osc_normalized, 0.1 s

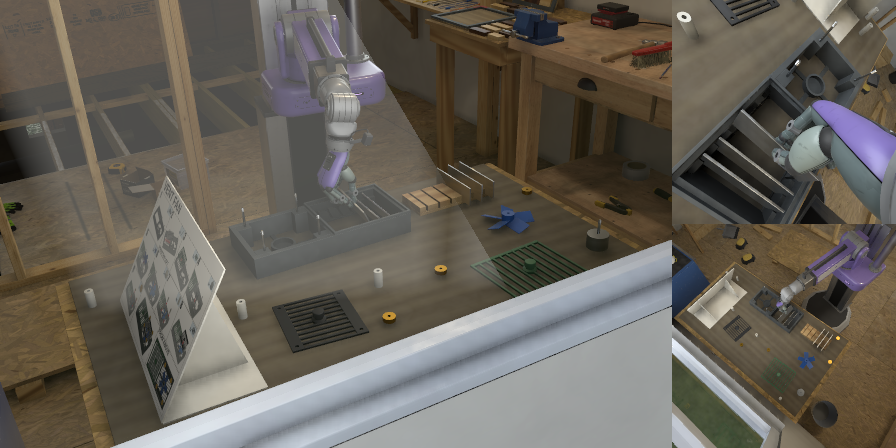R 600 -49 88, -9 44 -89, 23 -86 -45, 0, tips 16 39 122, 24 54 121, 9 52 123, -8 28 64, -17 31 57. Base. Camera 2099 -446 870, -85 20 -48, 27 96 -7

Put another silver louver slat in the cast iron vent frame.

[-0.001, 0.004, -0.007, 0.000, -0.006, -0.006, 1.00, -0.006, -0.003, 0.000, 0.000, 0.000, 0.000, -0.001, -0.006, -0.003, 0.000, 0.000, 0.000, 0.000, 0.000, 0.000, 0.000, 0.000, 0.000]
